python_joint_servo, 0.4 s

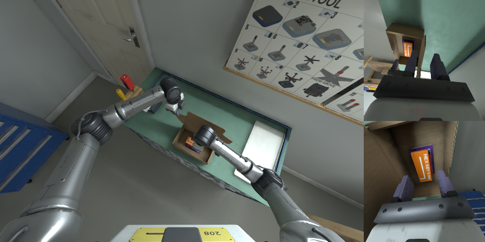R joints 17 23 -50 110 28 -100 -6, 364 -94 124, 1 3 -100, -87 49 0, 58. L joints 58 18 -74 83 69 -87 -58, 522 23 223, -10 -14 -99, 87 -49 -2, 32. Torso joints 530. Base. Head 0 69. Camera 216 0 853, 36 0 -93, 0 -100 0
right.servo_j([0.298, 0.394, -0.878, 1.920, 0.497, -1.752, -0.103])
right.gripper.move(0.058)
left.servo_j([1.021, 0.306, -1.296, 1.443, 1.198, -1.513, -1.020])
left.gripper.move(0.032)
torso.move(0.530)
base.move(0.000, 0.000, 0.000)
head.move(-0.002, 1.201)

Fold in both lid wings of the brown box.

right.servo_j([0.267, 0.585, -0.757, 2.221, 0.671, -1.833, -0.053])
right.gripper.move(0.040)
left.servo_j([1.023, 0.304, -1.295, 1.443, 1.199, -1.516, -1.019])
torso.move(0.528)
